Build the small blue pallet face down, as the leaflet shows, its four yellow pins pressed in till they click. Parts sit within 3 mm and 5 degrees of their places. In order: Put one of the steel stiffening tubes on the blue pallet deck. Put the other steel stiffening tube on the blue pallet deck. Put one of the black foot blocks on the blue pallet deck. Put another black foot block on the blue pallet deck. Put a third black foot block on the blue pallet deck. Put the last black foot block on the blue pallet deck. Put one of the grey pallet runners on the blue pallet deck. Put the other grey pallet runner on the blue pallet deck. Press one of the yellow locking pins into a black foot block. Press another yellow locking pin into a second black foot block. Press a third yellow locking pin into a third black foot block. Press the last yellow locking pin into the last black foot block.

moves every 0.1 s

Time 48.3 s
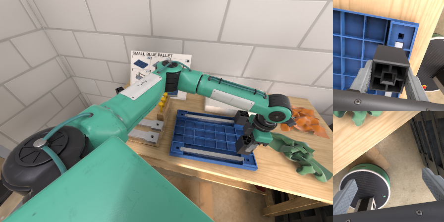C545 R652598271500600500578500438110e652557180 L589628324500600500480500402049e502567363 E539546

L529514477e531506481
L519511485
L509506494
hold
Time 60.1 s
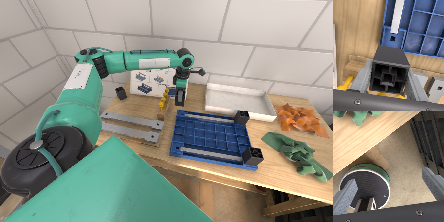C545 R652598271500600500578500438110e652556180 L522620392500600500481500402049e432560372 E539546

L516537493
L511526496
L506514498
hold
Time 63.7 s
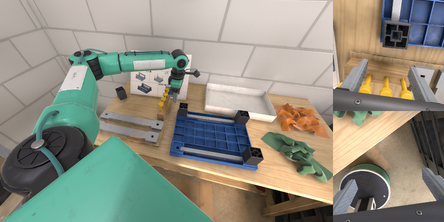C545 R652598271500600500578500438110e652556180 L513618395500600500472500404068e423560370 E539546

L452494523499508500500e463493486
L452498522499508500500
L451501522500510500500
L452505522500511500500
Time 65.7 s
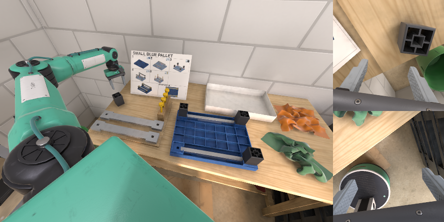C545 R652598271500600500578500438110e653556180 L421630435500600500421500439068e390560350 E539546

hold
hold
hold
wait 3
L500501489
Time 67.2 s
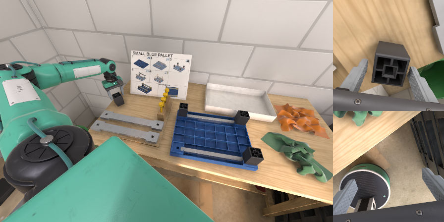C545 R652598271500600500578500438110e653556180 L419640421500600499423499437068e381559341 E539546

hold
L501500500
L501500500500500500460
L501500501500500500460
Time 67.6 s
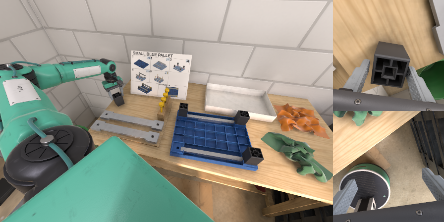C545 R652598271500600500578500438110e653556180 L419640421500600499423500437052e381559341 E539546

L501500501500500500460
L501500500500500500490
L501500500500500500490
L501500500500500500490
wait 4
L503487499
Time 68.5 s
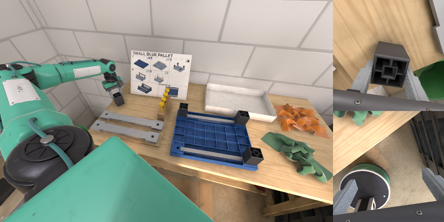C545 R652598271500600500578500438110e653556180 L419640421500600499423500437049e381559341 E539546

L507475495
L518474485500497500500
L528480475500494500500
L535488470500492500500
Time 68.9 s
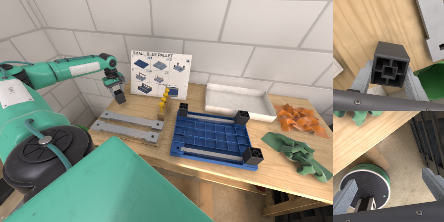C545 R652598271500600500578500438110e653556180 L426630414500600500425500433049e378558337 E539546

L538496467499492500500
L541499465499492500500
L540499465499492500500
L539499465499492500500
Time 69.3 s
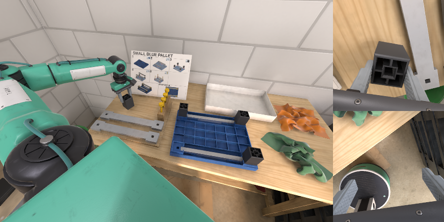C545 R652598271500600500578500438110e653556180 L443629399500600500434500424049e377558337 E539546

L540499466499492500500
L540499465499492500500
L539499465499492500500
L540499465499492500500
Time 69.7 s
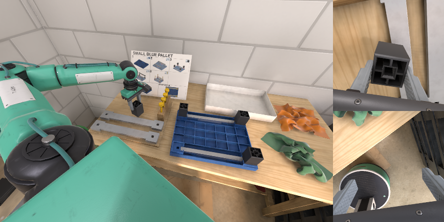C545 R652598271500600500578500438110e652556180 L460628384500600499444499417049e380558340 E539546

L539499466500492500500
L540499466500492500500
L540499466499492499500e520502520
L540499465499491499500e524501522
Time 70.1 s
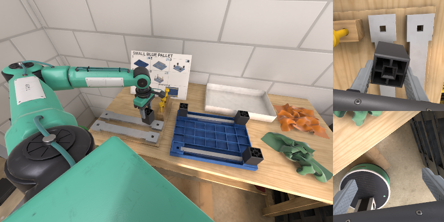C545 R652599271500600500578500438110e652557180 L477628369500600499455499411049e388561348 E539546

L539500466500490500500e528502524
L539502465500490500500
L539502466499492500500
L539504466499493500500
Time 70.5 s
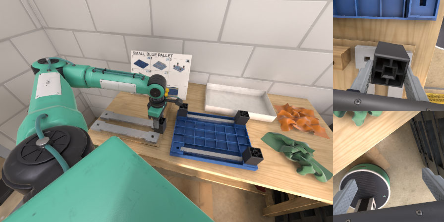C545 R652598271500600500578500438110e652556180 L494627353500600499468500405049e402562359 E539546

L539505466499493500500
L538506466499494500500e549508522
L536507468500494500500e550508519
L529506475500494499500e540506513
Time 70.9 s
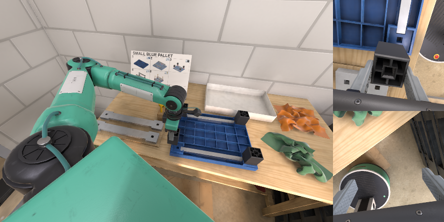C545 R652598271500600500578500438110e652556180 L510630339500600499478499403049e423567369 E539546

L520505483499496499500
L510503492
hold
L500501501500500500500
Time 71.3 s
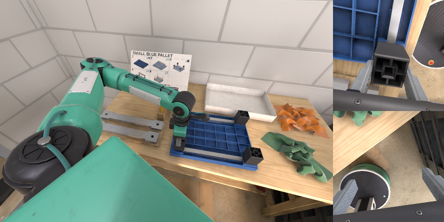C545 R652598271500600500578500438110e652556180 L516631334500600499481499402049e431568371 E539546

hold
hold
L498504500
L495507500501500500500
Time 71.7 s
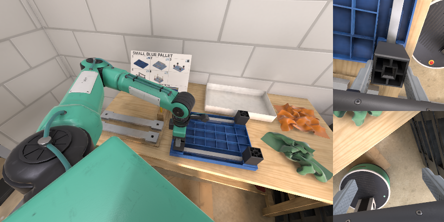C545 R652598271500600500578500438110e652556180 L515632334500600499481499402049e430568371 E539546

L496507500
L499507501
L500509501
L500510501
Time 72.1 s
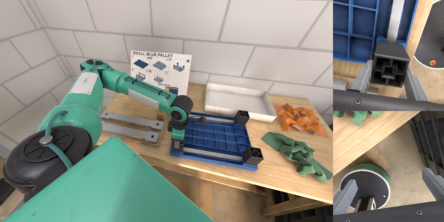C545 R652598271500600500578500438110e652556180 L514635334500600500481500402049e430569371 E539546

L500507501
hold
hold
hold
L500503501500499500513
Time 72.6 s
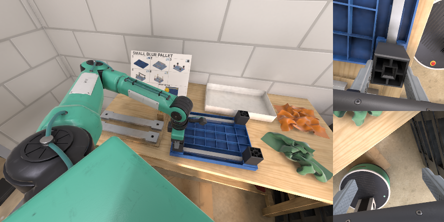C545 R652598271500600500578500438110e652556180 L514636334501600500481500402049e429570371 E539546

hold
hold
hold
L501493501
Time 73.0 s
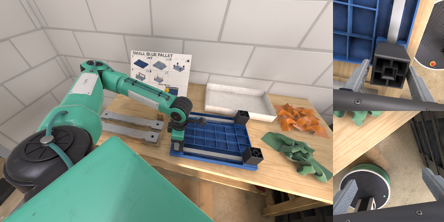C545 R652598271500600500578500438110e652556180 L514636334501600500482500402062e429570371 E539546

L501479501
L494469506
L483469516500501500497
L473479526
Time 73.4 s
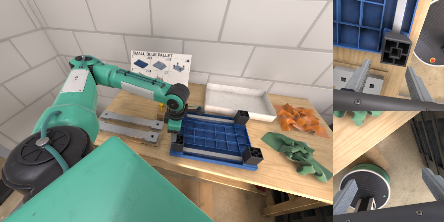C545 R652598271500600500578500438110e652556180 L509623338501600500481500402059e423565369 E539546

L466496533500502501500
L462508536
L462512537500501500500
L462511537500502500500
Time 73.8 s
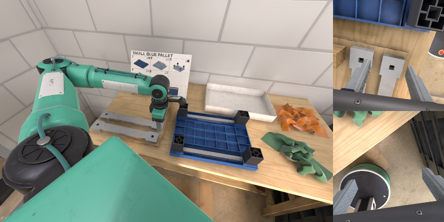C545 R652598271500600500578500438110e652556180 L493626353501600500479500402059e403563359 E539546

L461511537
L462511536500501501500
L462511536500501501500
L467509532
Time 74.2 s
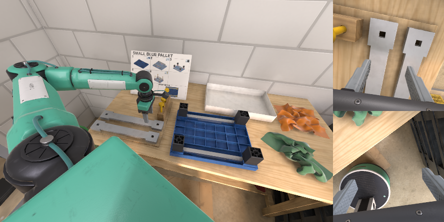C545 R652598271500600500578500438110e652556180 L476630369500600499477499403059e388561349 E539546

L475507524501501500500
L486505514
L495502506
L500501502
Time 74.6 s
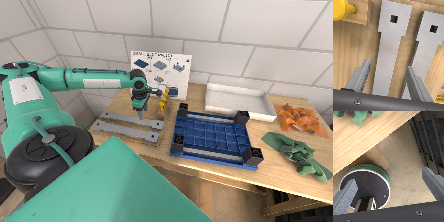C545 R652598271500600500578500438110e652556180 L470632374500600500476500403059e384560344 E539546

hold
hold
L490504503
L479509507
L469513510
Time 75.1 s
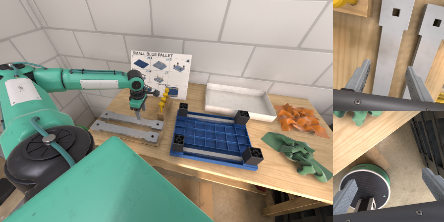C545 R652598271500600500578500438110e652556180 L466633375500600500476500403059e382559342 E539546

L463516511
L465519510
L472521508
L483524506500501501500
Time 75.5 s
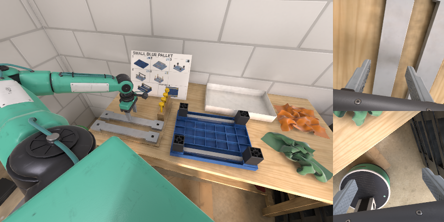C545 R652598271500600500578500438110e653556180 L451641379500600500476500403059e376557335 E539546

L492526503
L498524502500500500500
L500519500
L501511500
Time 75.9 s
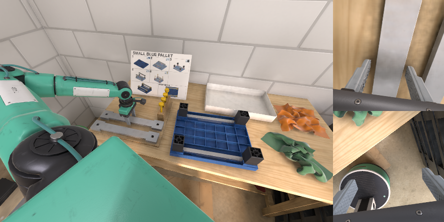C545 R652598271500600500578500438110e652556180 L449651380500600500475500403059e377558336 E539546

hold
hold
L501500501500500500460
L501500501500500500460
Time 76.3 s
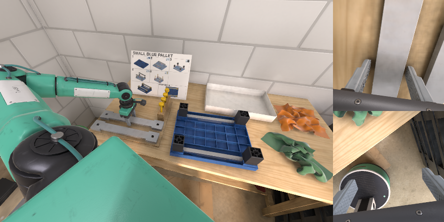C545 R652598271500600500578500438110e652556180 L449652380500600500475500403053e377558337 E539546

L501500500500500500460
L501500500500500500490
L500500500500500500490
L500500501500500500490
hold
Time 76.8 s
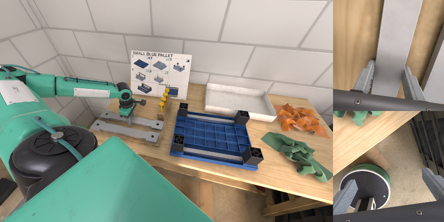C545 R652598271500600500578500438110e653556180 L449652380500600500475500403044e377558336 E539546

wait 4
L501500500
hold
hold
hold
L502485500
L503470500e492498491
